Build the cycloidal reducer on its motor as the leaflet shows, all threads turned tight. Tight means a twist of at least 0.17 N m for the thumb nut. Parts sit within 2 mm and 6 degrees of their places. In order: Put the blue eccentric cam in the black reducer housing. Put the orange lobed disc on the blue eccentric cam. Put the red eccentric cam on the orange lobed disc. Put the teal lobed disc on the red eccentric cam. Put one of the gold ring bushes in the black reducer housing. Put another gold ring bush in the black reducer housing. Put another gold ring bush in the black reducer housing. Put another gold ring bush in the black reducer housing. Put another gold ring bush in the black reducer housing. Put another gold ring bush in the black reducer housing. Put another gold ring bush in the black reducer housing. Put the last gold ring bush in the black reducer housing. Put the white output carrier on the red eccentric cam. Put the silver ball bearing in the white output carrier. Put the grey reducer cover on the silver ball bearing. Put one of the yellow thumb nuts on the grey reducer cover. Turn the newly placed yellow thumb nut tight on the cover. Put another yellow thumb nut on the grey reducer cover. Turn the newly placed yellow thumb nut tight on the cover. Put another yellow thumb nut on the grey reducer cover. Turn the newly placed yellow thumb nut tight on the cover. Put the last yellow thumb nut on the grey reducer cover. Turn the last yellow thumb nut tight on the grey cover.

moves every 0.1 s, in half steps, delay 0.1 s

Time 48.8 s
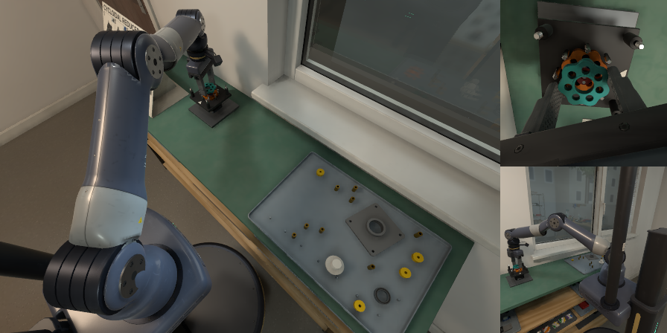C559 R448648421500600500462500407056e439562340

R499514497
R499514497
R499510497
R499508497
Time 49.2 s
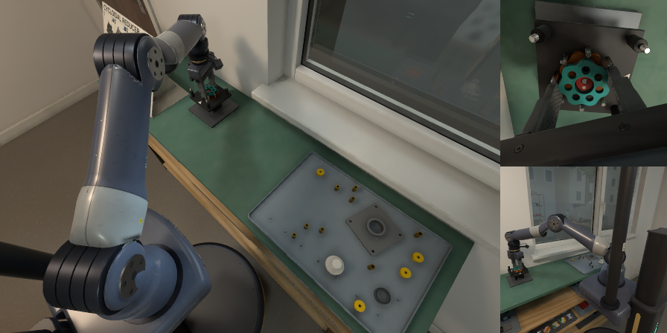C559 R448651421500600500462500407056e439563341

hold
hold
hold
R499498497500500500516
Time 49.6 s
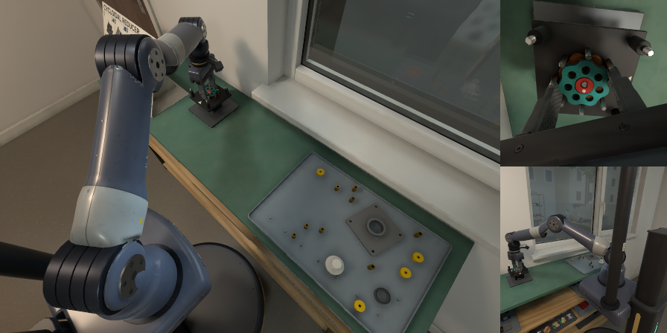C559 R448652421500600500462500407056e439564341

hold
hold
hold
R501488498
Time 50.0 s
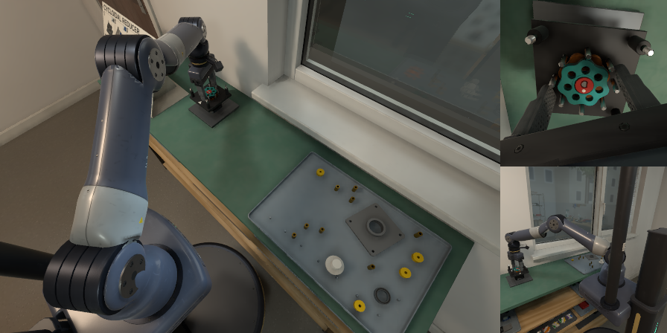C559 R448652421500600500462500407072e439564341

R502472497
R509458484501500498460
R521450466500498500460
R541456441500494500460
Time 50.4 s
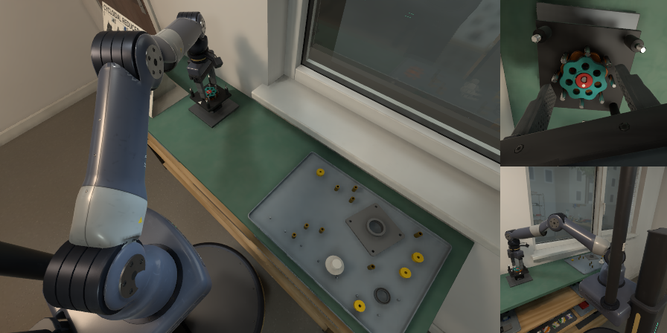C559 R449648420500600500462500407071e439560340

R560476413500488500462
R570494395500482500500
R573504390500478500500
R572508392500478500500
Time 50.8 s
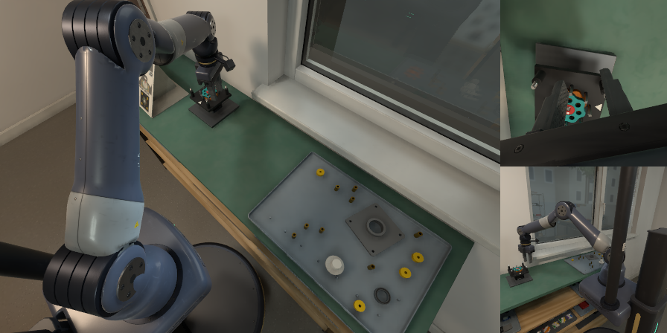C559 R460642403500600500470500404035e445544329

R571510393498478499500
R571510393498480499500
R573510395500480500500
R574510393500478500500
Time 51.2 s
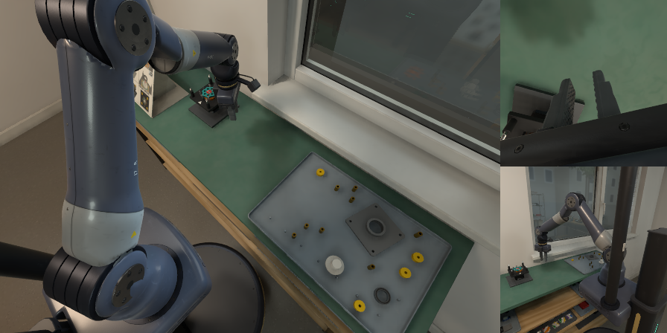C559 R476644380500600500487500401024e452533316

R571510393498478499500
R571510393498480499500
R572510392498480499500
R574510393498478499500
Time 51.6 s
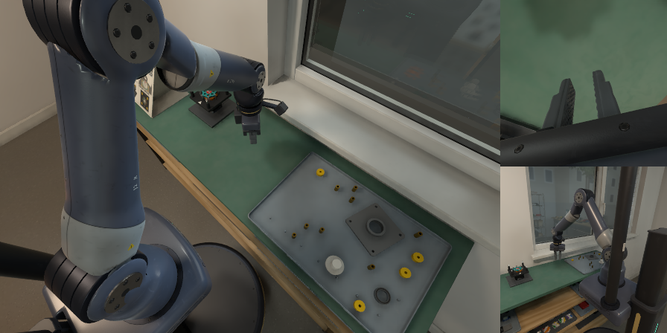C559 R492647357500600501503501400024e460528306

R573510395499478502500
R573512395499478502500
R571510393498478499500
R573510395499478497500
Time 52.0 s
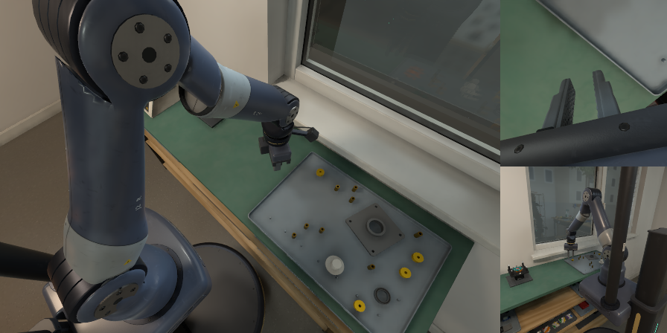C559 R508650334499600500519501402024e469526295

R573510395498480499500
R573512395498480499500
R571514396498478499500
R567520403498482499500
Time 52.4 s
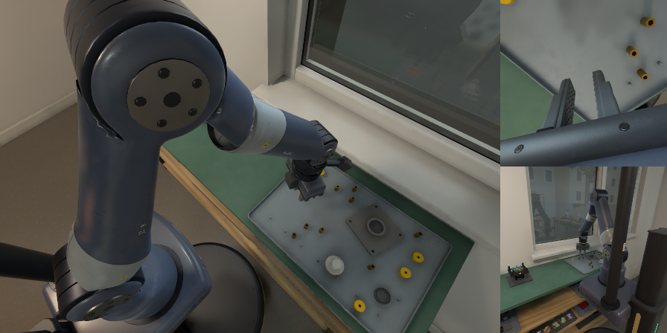C559 R524652311500600500534500406024e478527285

R556528419500488500500
R539530447
R519528472
R506518492
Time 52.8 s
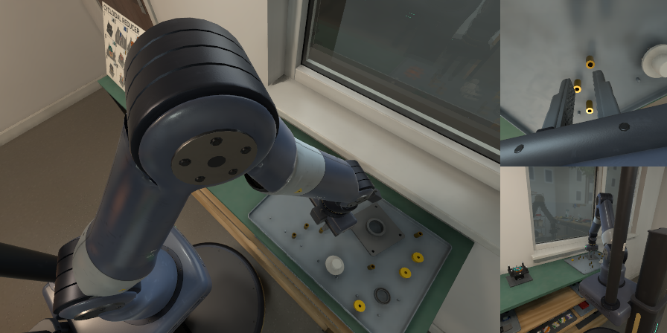C559 R536658294499600501543501410024e487531277

R501508498
hold
hold
hold
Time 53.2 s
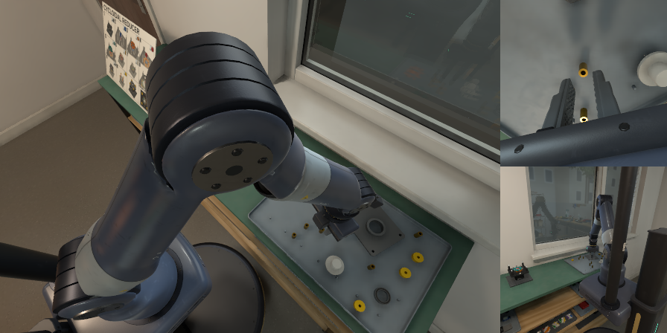C559 R537660293500600500543500410024e489533277

hold
R497498501
R496500502
hold
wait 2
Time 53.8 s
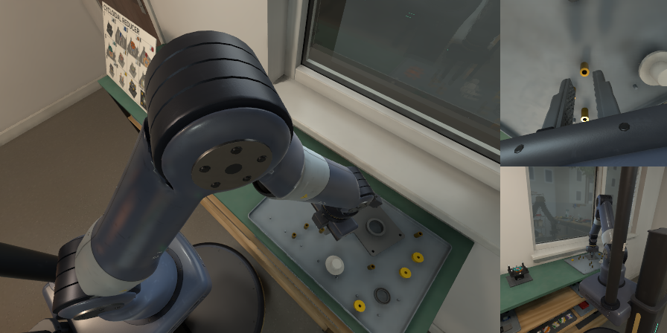C559 R537661293500600500543500410024e489533277

R501516498
R501534498
R501534498
R500524500
R498512499
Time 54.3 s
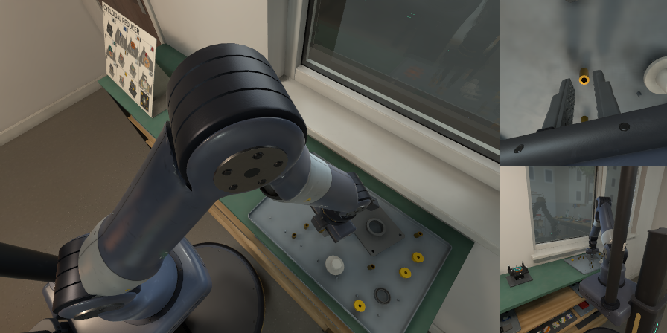C559 R537666293500600500543500410024e493536278

hold
hold
R500498500500500500476
hold
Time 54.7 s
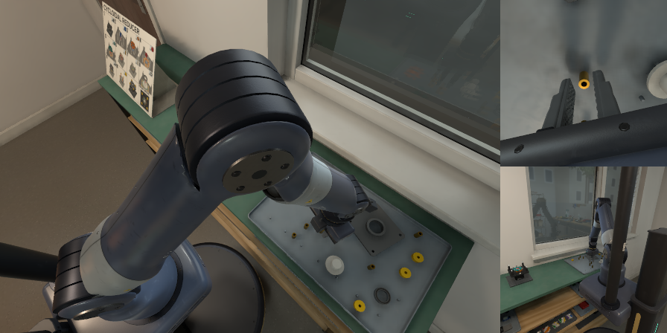C559 R537668293500600500543500410024e493537278

hold
hold
hold
hold
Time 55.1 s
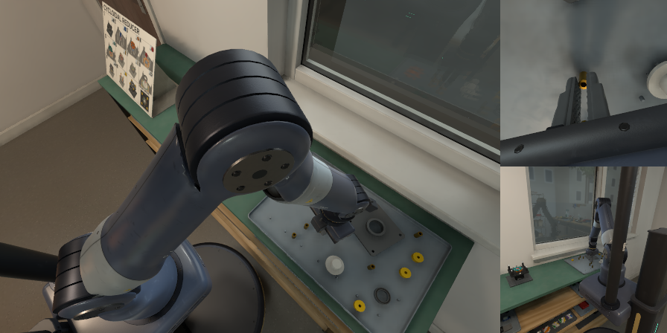C559 R537668293500600500543500410010e493537278

R497478501
R492456509
R472444537
R451444571
R438456593
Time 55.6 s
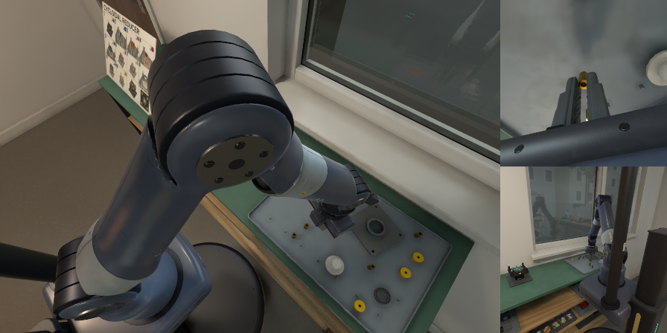C559 R535660297500600500543500410010e488532279

R431472603500502500500
R430480609
R430482609
R430482609502502501500
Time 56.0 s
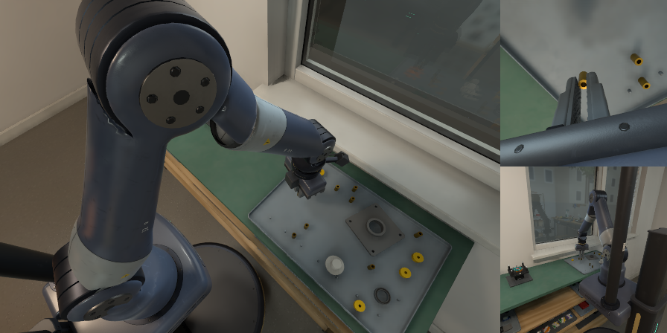C559 R520653319500600499542499409010e476527289

R428484608
R428484608502502501500
R430482609
R431482608502502501500
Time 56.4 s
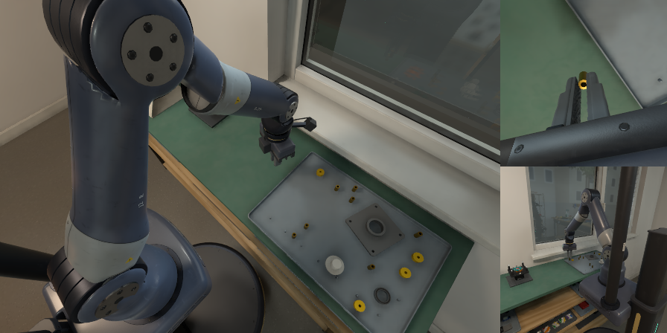C559 R505649343500600499541499409010e467527300

R431484608
R430484609500502500500
R431482608
R431482608503502499500
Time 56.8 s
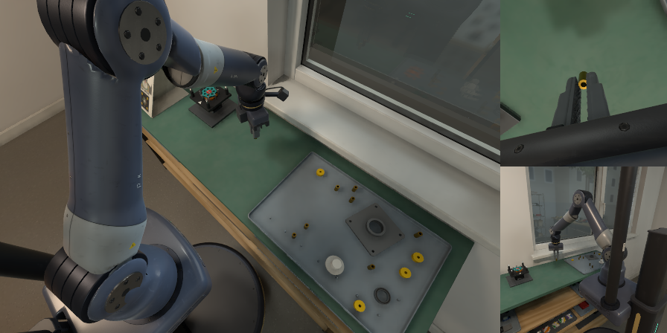C559 R489646367500600499540499408010e459531310

R431482608
R429482607502502501500
R429482607
R431482608502502501500
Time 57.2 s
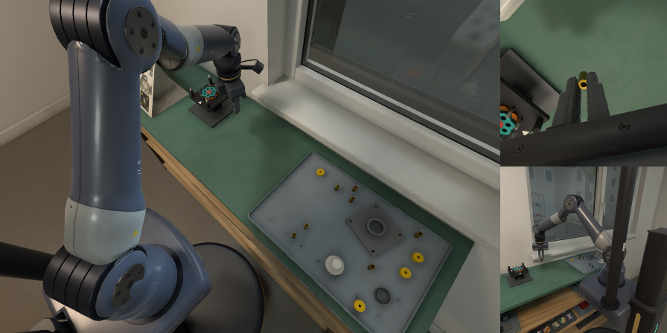C559 R474642391500600500539499408010e451538322

R432482606
R436484599502502501500
R445486586
R460488562
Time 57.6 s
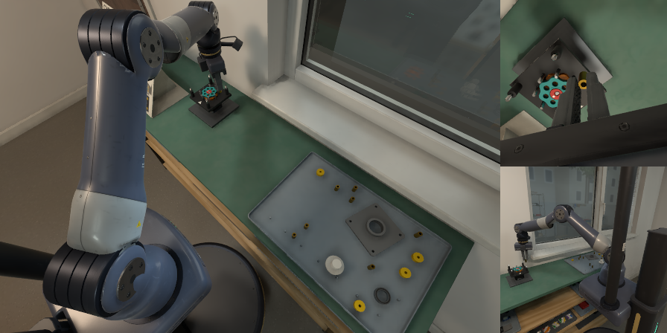C559 R459639414500600499537499407010e444552335

R474492538
R489494516
R496496502
hold
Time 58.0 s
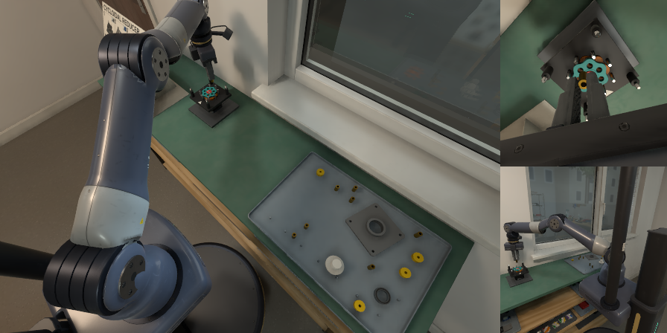C559 R452637424500600500537500407010e441563341

hold
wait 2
R502498497
hold
hold
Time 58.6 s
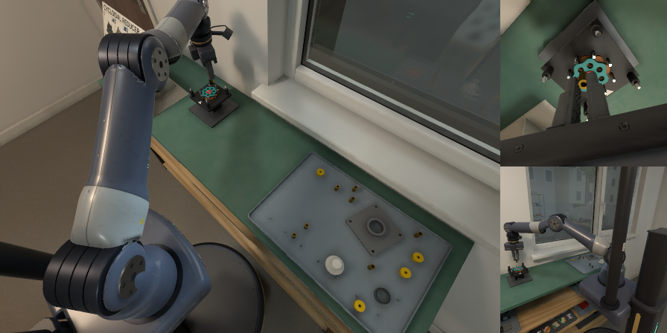C559 R453637424500600500537500407010e441563341

R501498496
hold
hold
B502501500
B507503500
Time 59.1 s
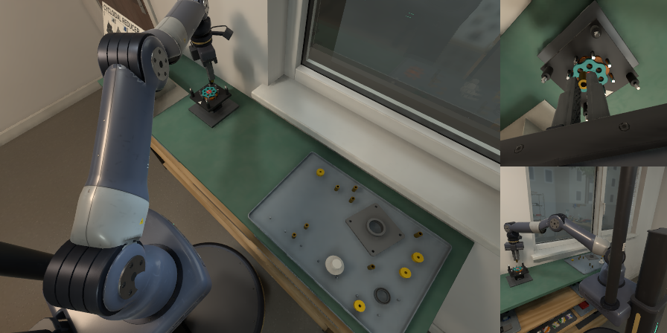C559 R453637424500600500537500407010e442563340

B510504500
B507503500
hold
R499494494
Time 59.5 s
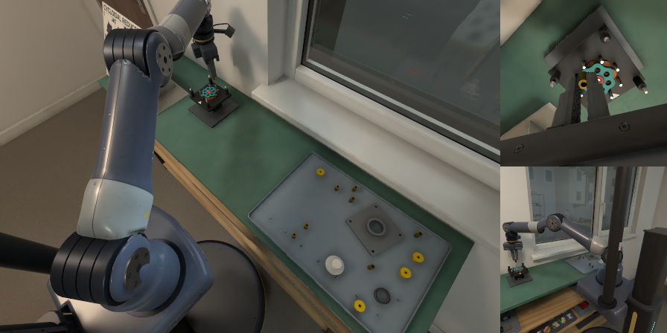C559 R454637427500600500537500407010e443563344

hold
hold
R501518498
R499534497
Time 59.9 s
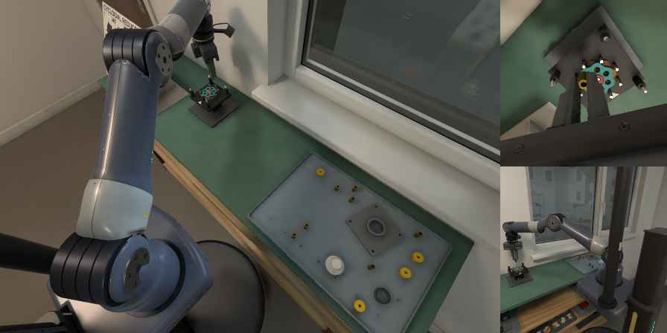C559 R454637427500600500537500407010e443563343

R499536497
R499524497
R499518497
R499518497
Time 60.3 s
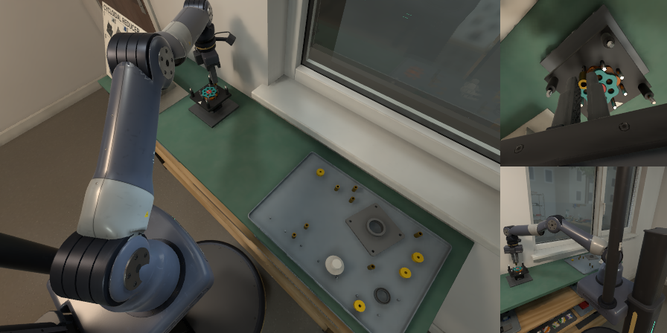C559 R454644427500600500537500407010e443565344

R499520497
R501520498
R501514498
R501510498
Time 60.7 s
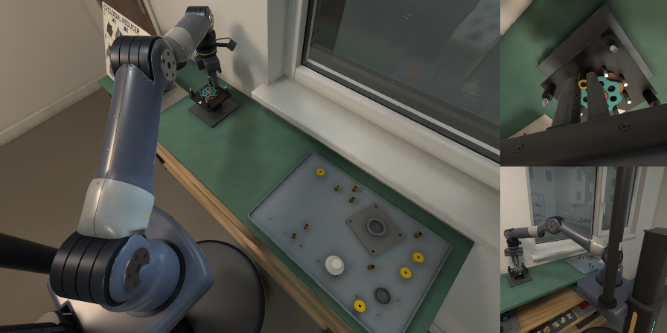C559 R454649427500600500537500407010e443567345

hold
hold
R499498497
hold
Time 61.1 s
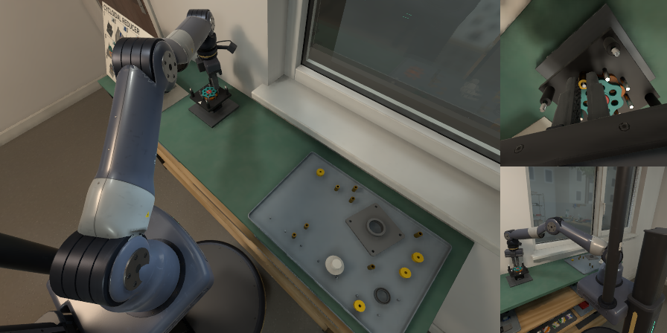C559 R454650427499600500537500407010e443568345

hold
R499498497500500500510
R501498498500500500506
hold
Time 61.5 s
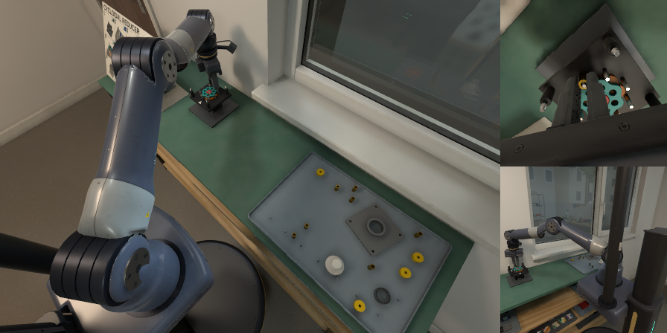C559 R454650427500600500537500407010e443568345

hold
R499496497
R501480496
R505462489500500500508
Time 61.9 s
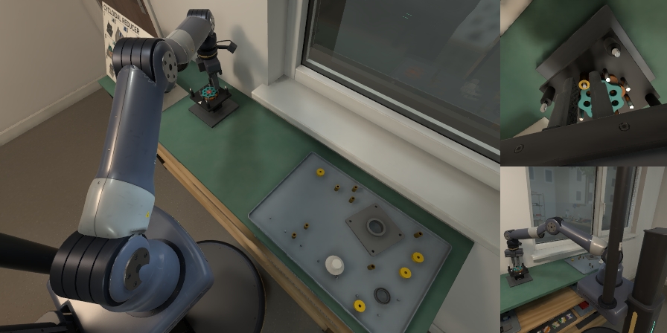C559 R454650427500600500537500407016e443568346

R526454459
R547458428
R563474405
R570494395
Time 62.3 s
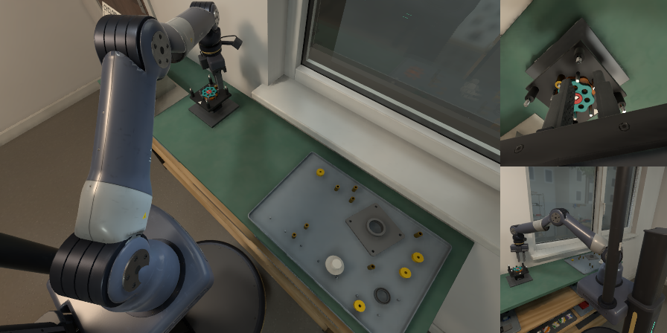C559 R461642416500600500537500407024e445555339

R576504390
R575508391
R574508389
R573508390
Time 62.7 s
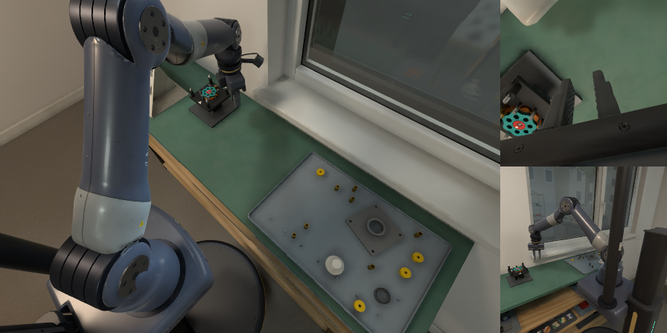C559 R477643393499600500537500407024e453540326

R573508390
R575508391
R574508393
R572508392
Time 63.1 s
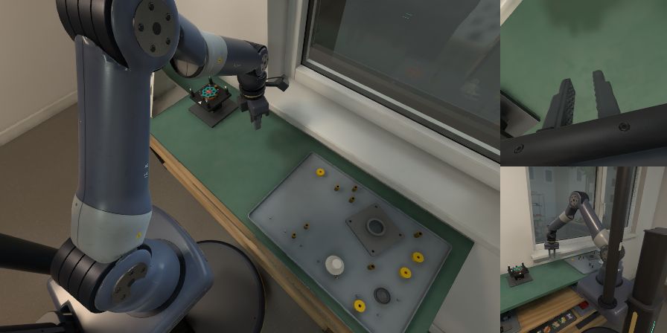C559 R494645370499600500537501407024e461532314

R572508392
R575508391
R575508391
R575508391
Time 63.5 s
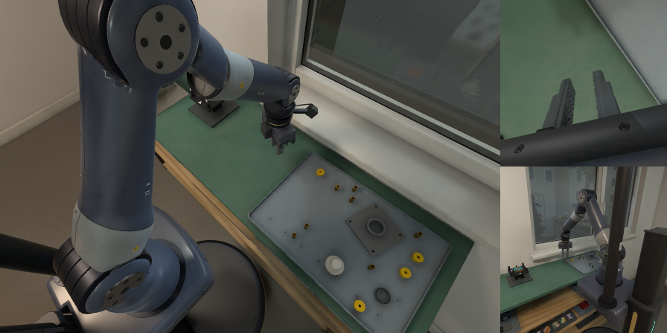C559 R510647346499600500537501407024e469528303

R574508393
R574508393
R575510391
R574510393
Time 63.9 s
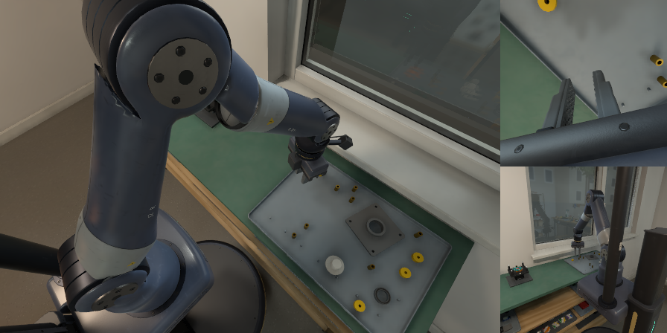C559 R526649323499600500537501407024e477527292

R574508393
R574508393
R574508393
R574508393
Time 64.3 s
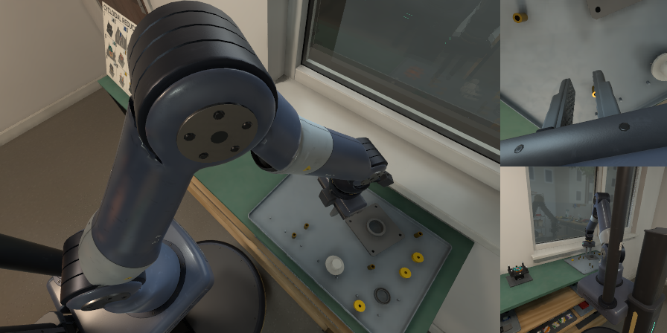C559 R543651299499600501537501407024e487530281

R574510393
R573514395
R567522406
R552528424
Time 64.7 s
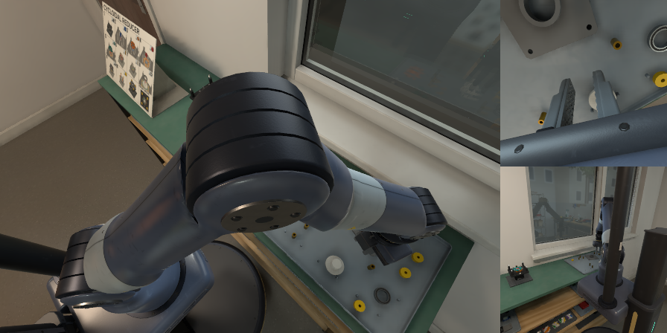C559 R559654276499600501537501407024e496536270

R533530452
R514524480
R503514495
R500504500
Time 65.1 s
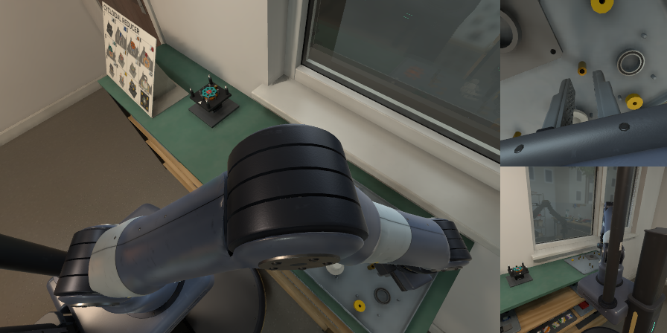C559 R565660268499600500537500407024e503543264

hold
hold
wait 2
R496498502
hold
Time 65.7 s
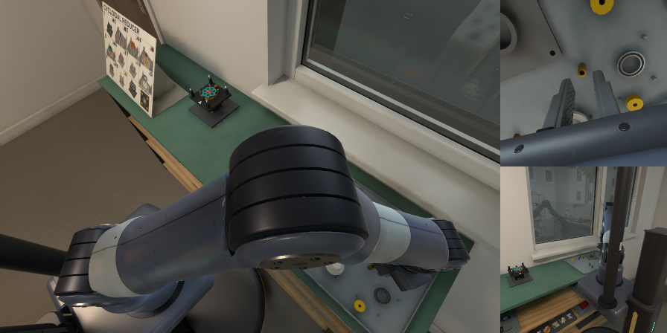C559 R565660268500600500537500407024e503544264

R497500501
hold
hold
hold
R499516502
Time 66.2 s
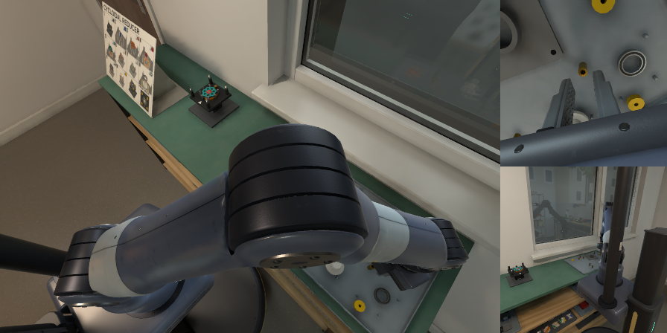C559 R565661268500600500537500407024e503543264

R501532503
R501532503
R500522500
R498512499
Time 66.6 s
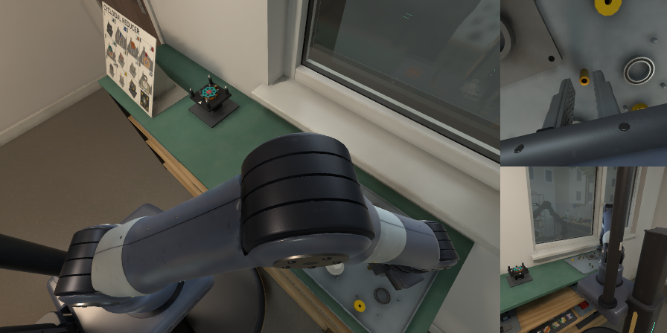C559 R565666269500600500537500407024e505547265

hold
hold
R498498499500500500476
hold
hold
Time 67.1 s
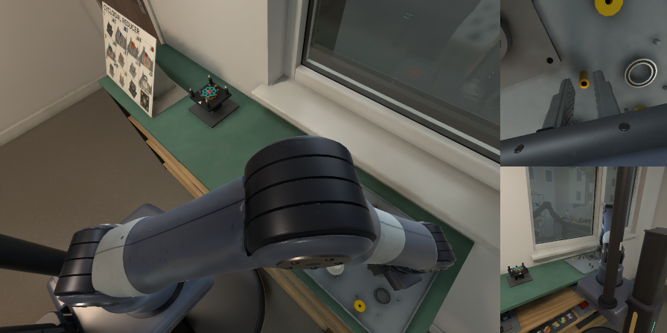C559 R565668268500600500537500407024e506548265

hold
hold
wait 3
R496478502
R492458509
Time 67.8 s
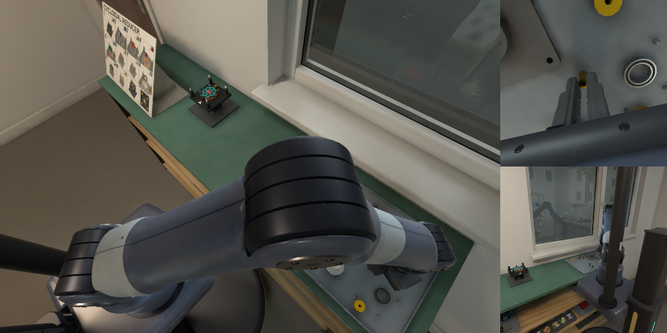C559 R565668268500600500537500407010e506548265

R473444535
R451444564
R434454588500502500500
R427470598
